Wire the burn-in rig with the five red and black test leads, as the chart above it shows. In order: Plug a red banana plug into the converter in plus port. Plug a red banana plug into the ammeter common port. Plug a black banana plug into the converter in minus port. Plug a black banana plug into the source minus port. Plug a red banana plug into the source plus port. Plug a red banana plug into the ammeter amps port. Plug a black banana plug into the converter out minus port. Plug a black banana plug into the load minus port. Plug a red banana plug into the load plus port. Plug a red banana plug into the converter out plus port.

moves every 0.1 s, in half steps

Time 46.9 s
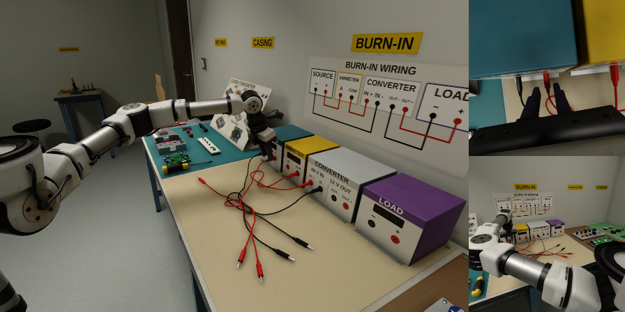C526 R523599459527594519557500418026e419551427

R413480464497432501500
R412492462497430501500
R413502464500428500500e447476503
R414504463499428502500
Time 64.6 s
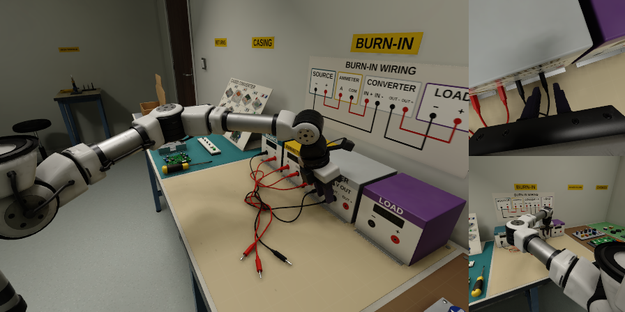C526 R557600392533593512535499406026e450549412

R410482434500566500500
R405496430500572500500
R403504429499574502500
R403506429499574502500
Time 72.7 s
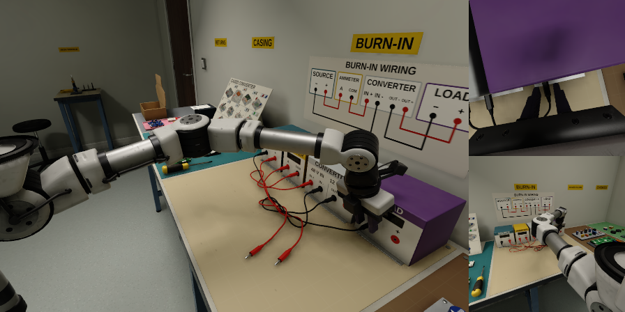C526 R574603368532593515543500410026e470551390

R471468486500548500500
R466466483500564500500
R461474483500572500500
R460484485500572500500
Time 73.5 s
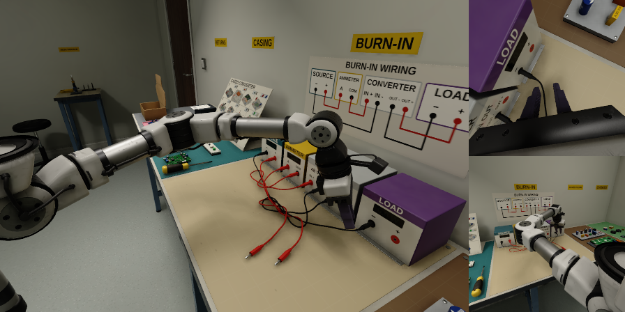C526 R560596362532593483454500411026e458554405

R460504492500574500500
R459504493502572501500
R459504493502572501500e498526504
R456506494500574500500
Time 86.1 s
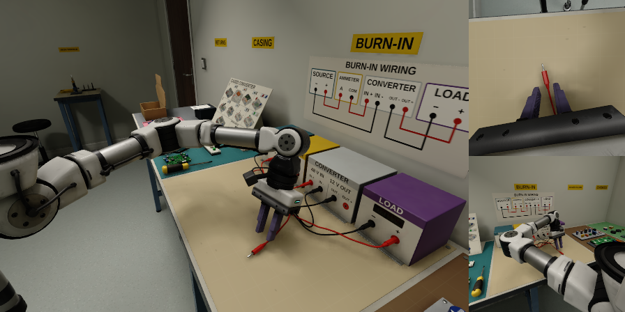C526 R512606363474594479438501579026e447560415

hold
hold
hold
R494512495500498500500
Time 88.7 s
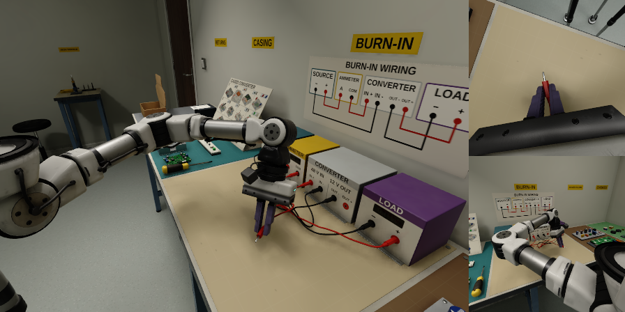C526 R510599360485594470410500543011e440556419

R538470509497428501500
R545484513497426501500e484474506
R548496516498426499500
R549500517498426499500
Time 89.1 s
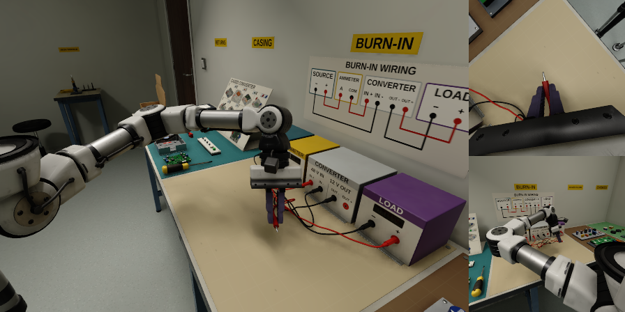C526 R519595363502594465400499494011e436552421

R549500517498428499500
R549500517498428499500
R549500519498426499500
R546500520498426499500
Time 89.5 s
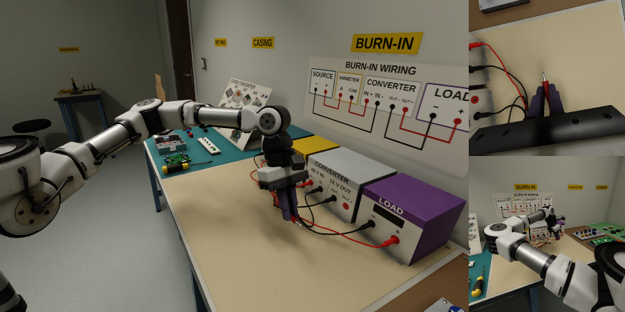C526 R527595366517593469412500452011e435547421

R546500520498426499500
R546500520500428500500
R545500522500428500500
R545500522500426500500
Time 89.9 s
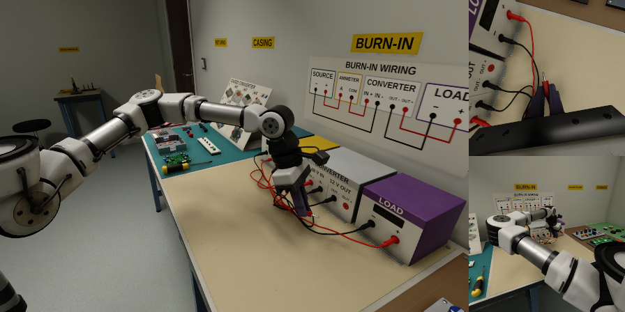C526 R538595371531593483452500412011e437540418

R544502524499426497500
R545504522499426497500
R544508524500426500500
R544516524500428500500e545496466
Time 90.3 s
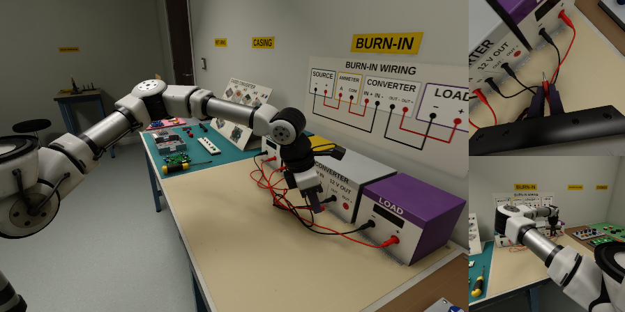C526 R547596375537593501502500400011e443534412

R545532526501434498500e551526473
R542548527501442498500
R536542522500460500500
R526526515500478500500
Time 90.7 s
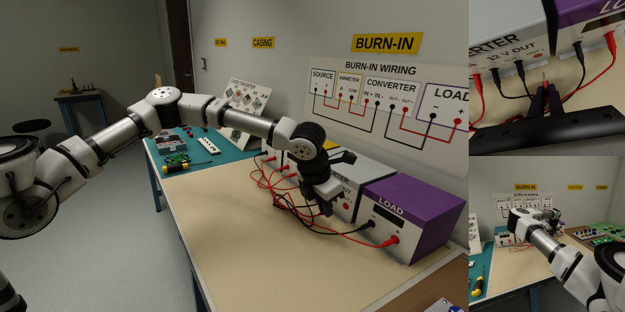C526 R555603380534593515540500409011e453539407

R515508510500490500500
R507502503
hold
hold
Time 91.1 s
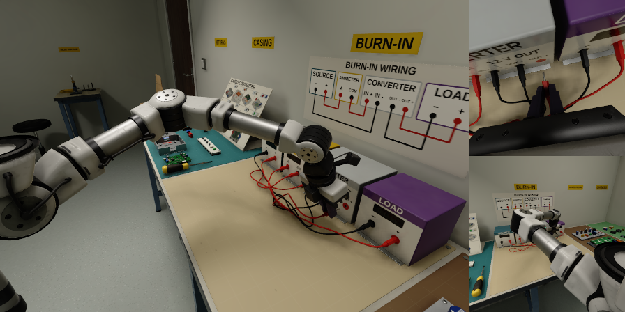C526 R557604381533593517544500410011e454540405

R500500500
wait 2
R509498504
R519496507
R524496510
R522498509
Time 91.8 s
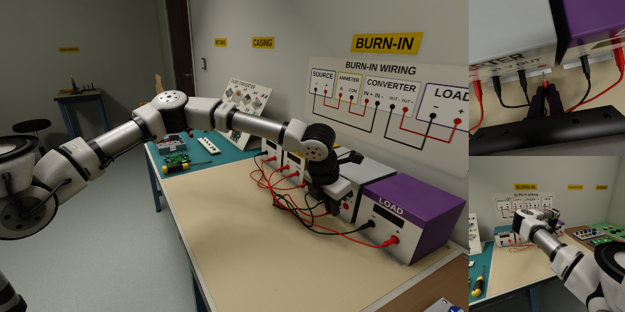C526 R560604383533593517544500410011e456540404

R520498510501500498500
R520500510
R523500511
R527498513
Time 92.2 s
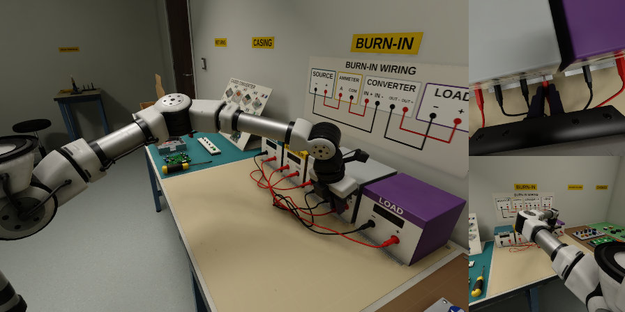C526 R564604385533593517544500410011e459542402

R525498512
R522498510
R518498509
hold
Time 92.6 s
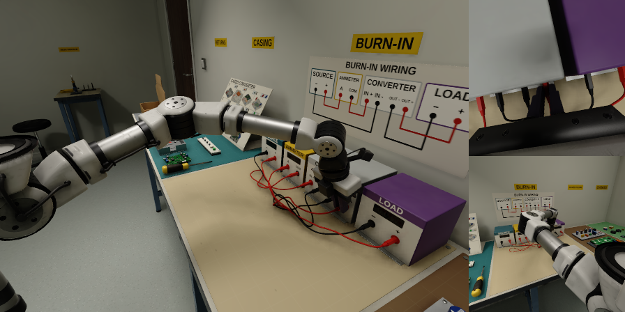C526 R566604385532593516544500410011e461543400

hold
R505498503
R498498499
R496498498
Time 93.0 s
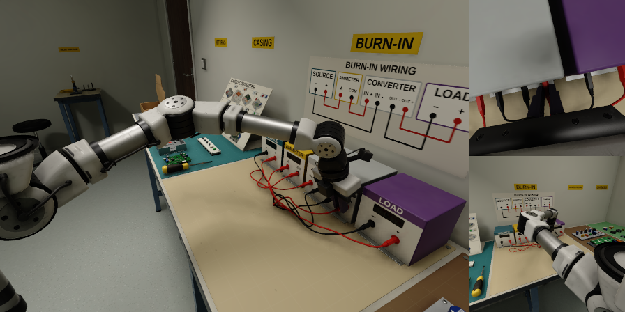C526 R566604385533593517544500410011e460543401

R495498497
hold
hold
R498498499500500500515
R502500501
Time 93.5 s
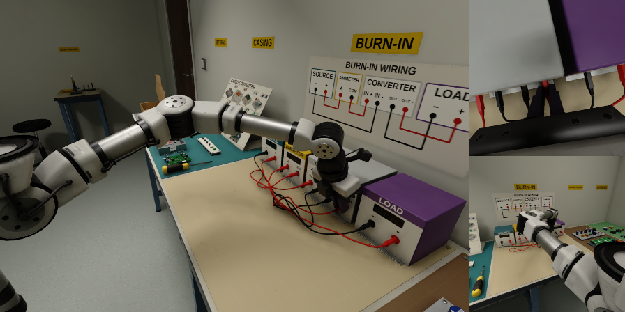C526 R566604385534593517544500410011e460543401

hold
R500500500
hold
R496496498
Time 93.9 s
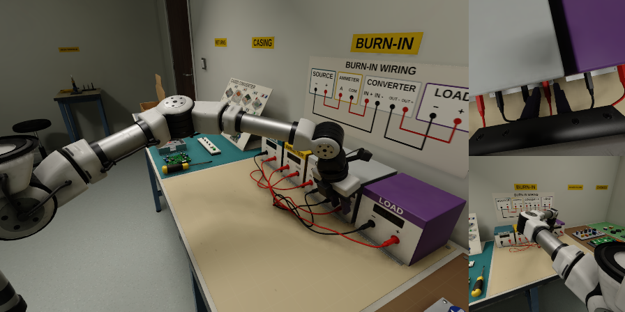C526 R566604386534593517544500410026e460543401

R487480494
R473462487500500500540
R451440476500500500540
R433428468500500500540
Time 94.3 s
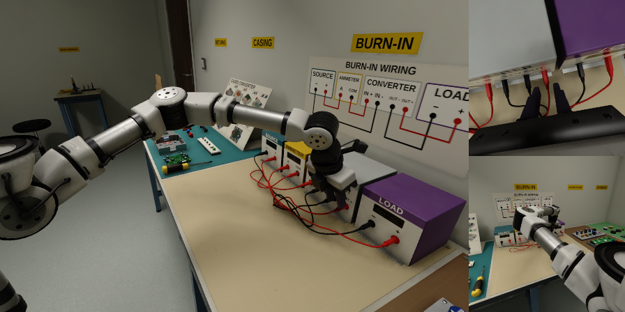C526 R561597383534592517544500410026e456538403

R421426462500500500540e449466531
R417430460500500500533e451490536
R420438463e457500533
R427444467499500502500e465500525
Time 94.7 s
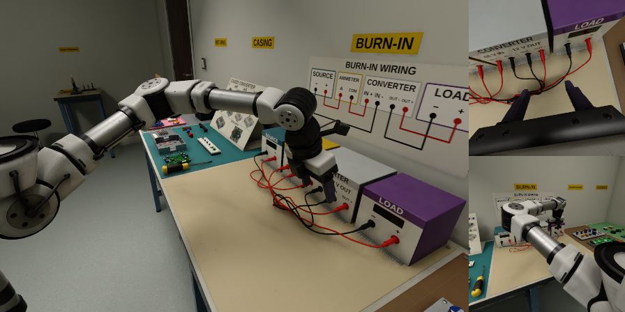C526 R543582375535592517544500410070e446533409

R444458473e480510519
R462472482e489510513
R482488491
hold
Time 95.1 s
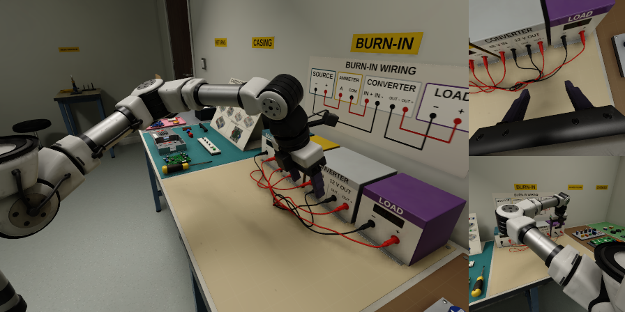C526 R537577371534592517544500410070e443534412

hold
hold
hold
hold
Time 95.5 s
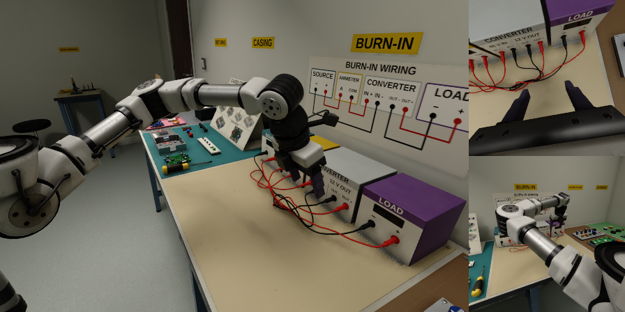C526 R537577371534592517544500410070e443534412

hold
hold
hold
hold
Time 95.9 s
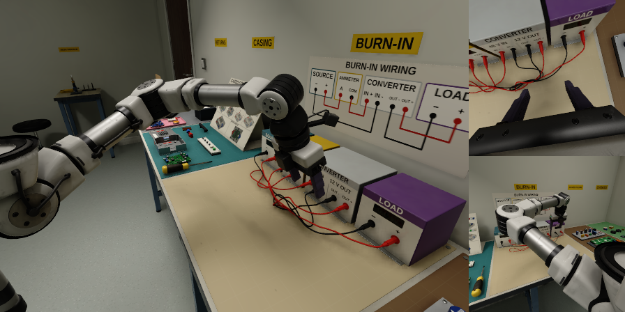C526 R537577371534592517544500410070e443534412

done
